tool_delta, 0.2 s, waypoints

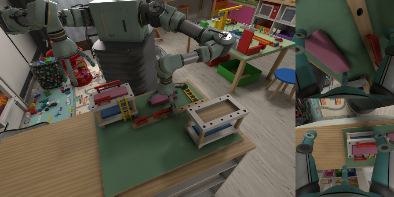R -351 344 559, 0 100 0, 97 0 -25, 142, tips 0 -82 147, 71 41 147, -71 41 147. L 43 580 558, 0 100 0, 34 0 -94, 142, tips 0 98 135, 84 -49 138, -83 -48 138. Base. Camera 611, -7 69 72, 100 10 0

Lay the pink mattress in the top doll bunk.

R500500500500500500500 L500500501500500500500t500506496i507497495m493496494 B500500500
